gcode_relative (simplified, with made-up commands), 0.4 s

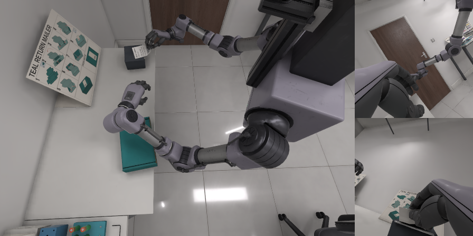R 633 -238 901, 32 83 -45, 45 28 85, 0, tips 16 50 121, 21 57 126, 5 59 125, -12 57 119, -30 59 109. L 492 84 974, -3 -58 -81, -12 81 -58, 30, tips 15 -25 125, 22 -69 125, 5 -69 125, -13 -70 121, -33 -70 109. Base. Camera 221 433 1667, 13 -39 -91, -93 -38 3

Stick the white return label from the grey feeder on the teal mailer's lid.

T1 G91 G1 X-19.7 Y-11.0 Z47.9
T1 M100 (thumb) -2.4 -12.9 11.1
T1 M100 (index) 0.1 4.1 4.4
T1 M100 (middle) 0.0 1.8 1.6
T1 M100 (ring) 0.3 2.0 1.4
T1 M100 (little) -1.0 0.8 0.0
T2 G91 G1 X0.0 Y0.0 Z0.0 A0.0 B0.0 C0.0 S29.8
